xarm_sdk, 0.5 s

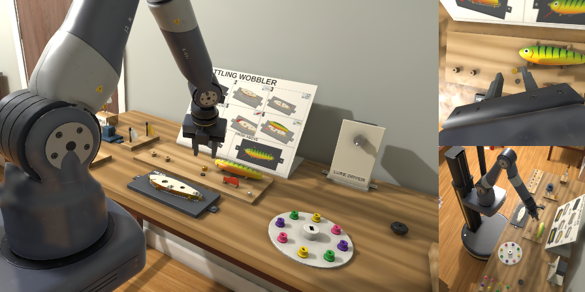R 499 64 72, 36 22 -91, 51 -86 -1, 40. Base. Camera -111 -426 421, 75 54 -38, 61 -78 9
arm.set_servo_cartesian([498.9, 64.5, 72.0, -179.5, -24.7, 30.5])
arm.set_gripper_position(312)
base.move(0.0, 0.0, 0.0)

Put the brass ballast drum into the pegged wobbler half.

arm.set_servo_cartesian([500.3, 65.4, 61.0, -180.0, -24.9, 29.7])
